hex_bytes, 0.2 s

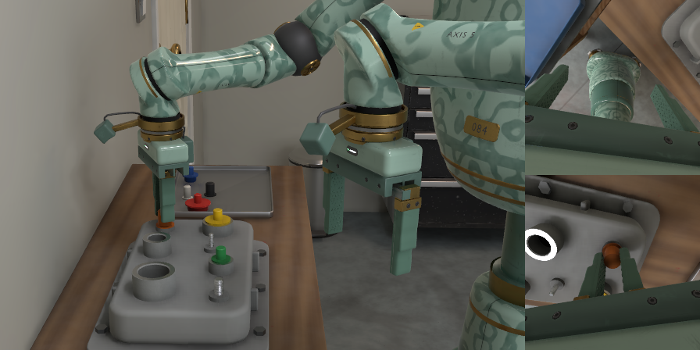R -148 434 1088, 0 100 0, -41 0 91, 20. L 116 334 753, 0 100 0, -49 0 87, 110. Base. Camera 525, 0 33 95, 100 -1 0

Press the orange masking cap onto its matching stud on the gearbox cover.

8077FE76E7F17F87FFB27800800800800800800000800800800
